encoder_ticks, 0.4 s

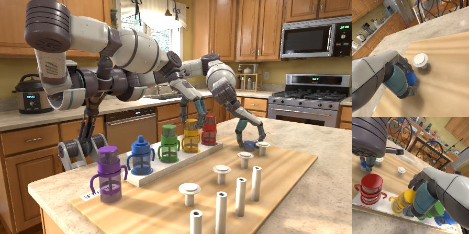R joints 147 25 -106 118 73 -81 104, 655 52 162, -1 1 -100, 99 -16 -1, 65, tips 21 15 154, 34 100 155, 9 101 155. L joints 138 47 -118 105 61 -80 105, 796 283 41, 0 0 -100, -74 -67 0, 43, tips 22 -26 153, 34 -90 154, 9 -89 154. Torso joints 405. Base. Camera 1218 -667 373, -65 73 -21, 74 67 0
3716,2331,837,3391,2882,1126,3231,65,21,15,154,34,100,155,9,101,155,3619,2585,707,3241,2747,1138,3239,43,22,-26,153,34,-90,154,9,-89,154,405,0,0,2048

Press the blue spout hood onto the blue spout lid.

3756,2376,851,3413,2922,1118,3197,65,21,15,154,33,100,155,9,101,155,3670,2580,717,3248,2793,1111,3211,28,24,-61,143,32,-70,150,8,-73,149,405,0,0,2048
